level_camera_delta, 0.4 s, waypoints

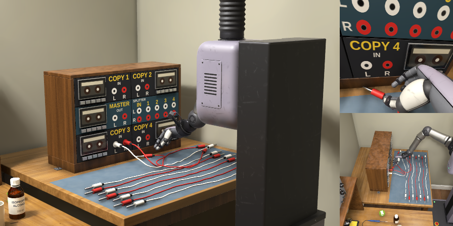R -50 493 1881, -66 73 -15, -22 0 97, 11, tips 12 22 104, 12 56 105, 6 36 63, -9 34 56. Base. Camera 1334, 0 19 98, 100 0 0

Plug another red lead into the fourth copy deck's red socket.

R495507499500500500499t500500500i501500500m500500499r500500500 B501500501
